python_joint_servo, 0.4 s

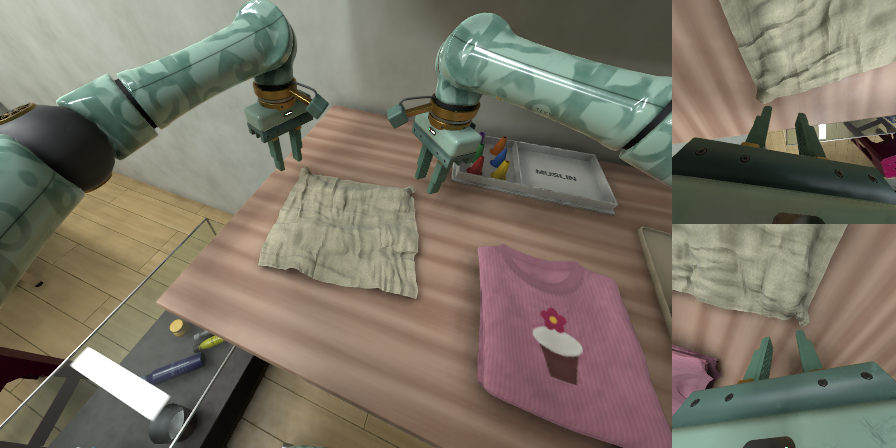R joints 107 20 -88 73 128 -114 -26, 619 -111 63, 1 0 -100, 89 45 1, 33. L joints 100 24 -75 68 124 -124 -42, 644 167 64, 1 -1 -100, -79 62 -1, 34. Torso joints 189. Base. Head 8 50. Camera 213 10 396, 63 9 -77, 13 -99 0
right.servo_j([1.872, 0.353, -1.529, 1.272, 2.229, -1.983, -0.462])
right.gripper.move(0.033)
left.servo_j([1.752, 0.413, -1.302, 1.187, 2.157, -2.164, -0.735])
left.gripper.move(0.034)
torso.move(0.189)
base.move(0.000, 0.000, 0.000)
head.move(0.135, 0.877)

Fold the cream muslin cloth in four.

right.servo_j([2.015, 0.533, -1.663, 1.717, 2.317, -1.879, 0.219])
right.gripper.move(0.038)
left.servo_j([1.852, 0.683, -1.446, 1.659, 2.302, -2.092, -0.067])
left.gripper.move(0.038)
head.move(0.133, 0.876)
